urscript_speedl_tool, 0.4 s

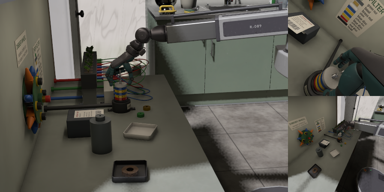R -117 556 1753, 0 100 0, -100 0 -9, 67, tips 15 5 122, 24 86 123, 6 87 122, -8 29 70, -18 30 62. Camera 1486, -1 33 94, 100 2 0

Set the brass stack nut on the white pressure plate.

speedl(in_tool([-0.001, 0.001, -0.065, 0.00, 0.00, 0.00]), a=5)
rq_move(108)
set_thumb([-0.001, 0.015, -0.001])
set_index([0.000, -0.018, 0.000])
set_middle([0.000, -0.024, 0.001])
set_ring([-0.001, 0.002, 0.008])
set_little([-0.001, 0.004, 0.017])
